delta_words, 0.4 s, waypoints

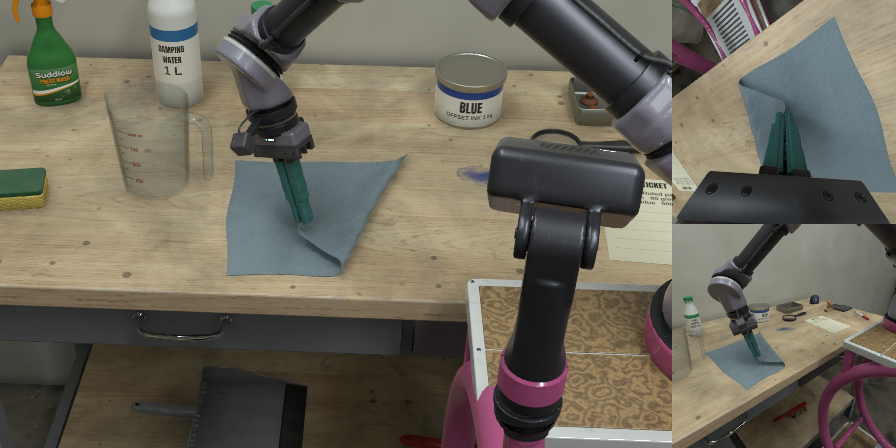R -41 867 1151, 25 95 -16, -80 30 52, 1. Camera 1809, 0 61 79, 100 -1 0

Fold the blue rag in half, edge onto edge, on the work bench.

R left 52 up 11 away 10 tipaway 3 ccw 10 tipleft 5 close 1
